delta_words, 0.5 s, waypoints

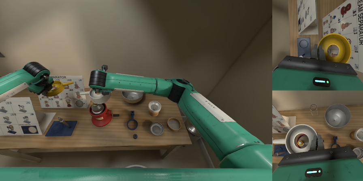R -176 447 436, -7 84 53, 99 -1 15, 3. L -582 459 420, -48 87 10, 19 -1 98, 4. Base. Camera 763, 0 72 70, 100 0 0

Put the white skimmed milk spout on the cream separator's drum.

R left 50 down 65 near 15 tipaway 0 close 3 L right 1 tipaway 0 close 4 B500500500
